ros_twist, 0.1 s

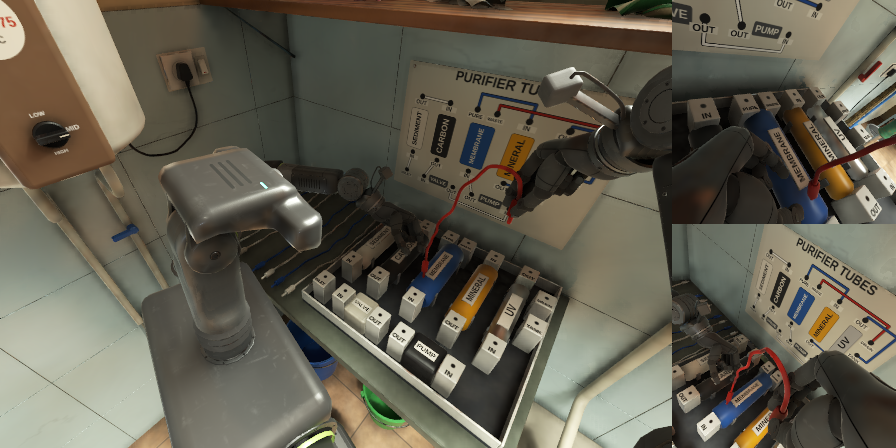R 457 -107 1299, -15 20 -97, 80 59 0, 5, tips 15 34 124, 25 54 126, 6 56 125, -10 43 56, -22 41 51. L 489 79 1034, -24 -82 -52, -96 10 27, 17, tips 15 -24 124, 15 -69 125, 7 -43 74, -10 -41 66, -22 -39 59. Base. Camera 28 -249 1569, 43 63 -65, 82 -57 0

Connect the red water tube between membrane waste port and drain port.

right_twist: {linear: {x: 0.000, y: 0.000, z: 0.000}, angular: {x: 0.00, y: 0.00, z: 0.00}}
right_gripper: {position: 0.000}
right_thumb: {thumb_x: 0.000, thumb_y: 0.000, thumb_z: 0.000}
right_index: {index_x: 0.000, index_y: 0.000, index_z: 0.000}
right_middle: {middle_x: 0.000, middle_y: 0.000, middle_z: 0.000}
right_ring: {ring_x: 0.000, ring_y: 0.000, ring_z: 0.000}
right_little: {little_x: 0.000, little_y: 0.000, little_z: 0.000}
left_twist: {linear: {x: -0.009, y: -0.092, z: -0.009}, angular: {x: -0.03, y: 0.04, z: -0.07}}
left_gripper: {position: 0.017}
left_thumb: {thumb_x: 0.000, thumb_y: 0.000, thumb_z: 0.000}
left_index: {index_x: 0.000, index_y: 0.000, index_z: 0.000}
left_middle: {middle_x: 0.000, middle_y: 0.000, middle_z: 0.000}
left_ring: {ring_x: 0.000, ring_y: 0.000, ring_z: 0.000}
left_little: {little_x: 0.000, little_y: 0.000, little_z: 0.000}
cmd_vel: {linear: {x: 0.000, y: 0.000}, angular: {z: 0.00}}
